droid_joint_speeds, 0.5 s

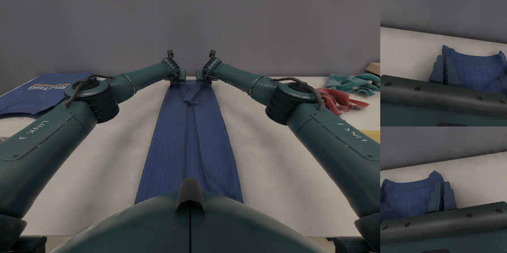R joints 85 5 -88 39 -129 44 44, 784 -78 839, 79 5 -60, 9 -100 2, 5. L joints 87 3 -93 35 -125 42 43, 787 71 838, 80 -4 -60, -9 -99 -5, 5. Torso joints 229. Base. Head 0 46. Camera 108 0 1159, 70 0 -71, 0 -100 0

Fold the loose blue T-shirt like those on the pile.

[0.08, 0.11, 0.02, 0.20, 0.01, 0.08, -0.01, 1.00, 0.08, 0.11, 0.03, 0.20, 0.03, 0.07, -0.01, 1.00, 0.001, 0.000, 0.000, 0.000, 0.00, 0.00]
